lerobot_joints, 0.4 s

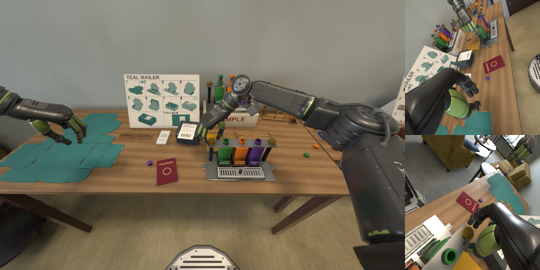R joints 94 26 -91 76 125 -73 -63, 496 -38 148, 0 0 -100, -30 95 0, 35, tips 14 22 124, 24 72 125, 6 72 125, -10 40 66, -21 39 60. L joints 97 84 -75 95 121 -86 -46, 399 399 237, 0 0 -100, -47 88 0, 14, tips 15 -32 124, 23 -61 126, 7 -61 125, -10 -40 66, -21 -39 59. Torso joints 357. Base. Head 0 43. Camera 105 1 531, 73 0 -68, 0 -100 0
{"right_j1.pos": 93.8, "right_j2.pos": 26.5, "right_j3.pos": -90.8, "right_j4.pos": 75.5, "right_j5.pos": 125.4, "right_j6.pos": -72.8, "right_j7.pos": -62.8, "right_grip.pos": 37, "right_thumb_x.pos": 14.4, "right_thumb_y.pos": 21.6, "right_thumb_z.pos": 124.4, "right_index_x.pos": 23.8, "right_index_y.pos": 71.8, "right_index_z.pos": 125.4, "right_middle_x.pos": 5.8, "right_middle_y.pos": 72.2, "right_middle_z.pos": 125.2, "right_ring_x.pos": -9.6, "right_ring_y.pos": 40.1, "right_ring_z.pos": 66.0, "right_little_x.pos": -21.1, "right_little_y.pos": 38.8, "right_little_z.pos": 59.8, "left_j1.pos": 96.6, "left_j2.pos": 84.3, "left_j3.pos": -75.1, "left_j4.pos": 95.3, "left_j5.pos": 120.6, "left_j6.pos": -85.9, "left_j7.pos": -46.0, "left_grip.pos": 14, "left_thumb_x.pos": 14.8, "left_thumb_y.pos": -32.2, "left_thumb_z.pos": 124.2, "left_index_x.pos": 23.5, "left_index_y.pos": -61.4, "left_index_z.pos": 125.6, "left_middle_x.pos": 6.5, "left_middle_y.pos": -60.8, "left_middle_z.pos": 125.1, "left_ring_x.pos": -9.7, "left_ring_y.pos": -40.0, "left_ring_z.pos": 65.9, "left_little_x.pos": -21.3, "left_little_y.pos": -38.7, "left_little_z.pos": 59.3, "t1.pos": 356.8, "forward.pos": 0.0, "left.pos": 0.0, "turn_left.pos": 0.0, "pan.pos": 0.0, "tilt.pos": 42.9}

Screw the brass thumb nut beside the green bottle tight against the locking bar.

{"right_j1.pos": 92.3, "right_j2.pos": 8.6, "right_j3.pos": -88.7, "right_j4.pos": 48.9, "right_j5.pos": 125.4, "right_j6.pos": -105.3, "right_j7.pos": -107.6, "right_grip.pos": 37, "right_thumb_x.pos": 14.5, "right_thumb_y.pos": 21.5, "right_thumb_z.pos": 123.5, "right_index_x.pos": 23.8, "right_index_y.pos": 71.7, "right_index_z.pos": 125.4, "right_middle_x.pos": 5.8, "right_middle_y.pos": 72.3, "right_middle_z.pos": 125.2, "right_ring_x.pos": -9.7, "right_ring_y.pos": 40.1, "right_ring_z.pos": 65.4, "right_little_x.pos": -20.9, "right_little_y.pos": 38.7, "right_little_z.pos": 59.8, "left_j1.pos": 96.7, "left_j2.pos": 84.4, "left_j3.pos": -75.0, "left_j4.pos": 95.4, "left_j5.pos": 120.6, "left_j6.pos": -85.9, "left_j7.pos": -45.9, "left_grip.pos": 14, "left_thumb_x.pos": 14.8, "left_thumb_y.pos": -32.4, "left_thumb_z.pos": 124.1, "left_index_x.pos": 23.3, "left_index_y.pos": -62.0, "left_index_z.pos": 125.3, "left_middle_x.pos": 6.5, "left_middle_y.pos": -61.3, "left_middle_z.pos": 124.4, "left_ring_x.pos": -9.7, "left_ring_y.pos": -40.0, "left_ring_z.pos": 66.0, "left_little_x.pos": -21.0, "left_little_y.pos": -38.6, "left_little_z.pos": 59.2, "t1.pos": 356.6, "forward.pos": 0.1, "left.pos": 0.0, "turn_left.pos": 0.0, "pan.pos": 0.1, "tilt.pos": 42.9}
